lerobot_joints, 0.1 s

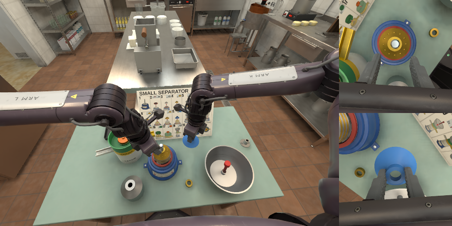R joints 106 33 -119 108 -67 7 109, 447 -137 181, 0 0 -100, 81 -59 0, 30. L joints 98 37 -99 126 -67 -6 118, 385 29 238, 15 -27 -95, -87 -49 0, 48. Torso joints 749. Base. Camera 134 -7 717, 66 -6 -75, -9 -100 0
{"right_j1.pos": 106.3, "right_j2.pos": 33.5, "right_j3.pos": -118.8, "right_j4.pos": 108.0, "right_j5.pos": -67.0, "right_j6.pos": 6.6, "right_j7.pos": 108.9, "right_grip.pos": 27, "left_j1.pos": 98.2, "left_j2.pos": 36.9, "left_j3.pos": -98.6, "left_j4.pos": 126.4, "left_j5.pos": -67.2, "left_j6.pos": -5.6, "left_j7.pos": 118.0, "left_grip.pos": 44, "t1.pos": 748.8, "forward.pos": 0.0, "left.pos": 0.0, "turn_left.pos": 0.0}

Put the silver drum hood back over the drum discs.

{"right_j1.pos": 110.2, "right_j2.pos": 30.0, "right_j3.pos": -113.9, "right_j4.pos": 110.1, "right_j5.pos": -71.7, "right_j6.pos": 11.5, "right_j7.pos": 113.1, "right_grip.pos": 0, "left_j1.pos": 99.1, "left_j2.pos": 40.9, "left_j3.pos": -101.0, "left_j4.pos": 131.2, "left_j5.pos": -68.4, "left_j6.pos": -5.5, "left_j7.pos": 117.9, "left_grip.pos": 80, "t1.pos": 749.0, "forward.pos": -0.2, "left.pos": 0.2, "turn_left.pos": 0.0}
